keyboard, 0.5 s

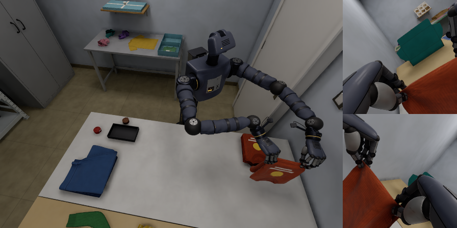R 536 787 333, 25 89 -38, 35 -45 -82, 0, tips 16 37 125, 21 54 127, 2 51 126, -13 47 122, -28 49 109. L 689 786 306, -17 89 -43, 18 45 87, 1, tips 15 -37 125, 22 -54 127, 2 -53 127, -13 -47 122, -28 -48 109. Base. Camera 1908, 1 78 63, 100 -2 0

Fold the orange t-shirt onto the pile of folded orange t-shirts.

R> x1 L> x1
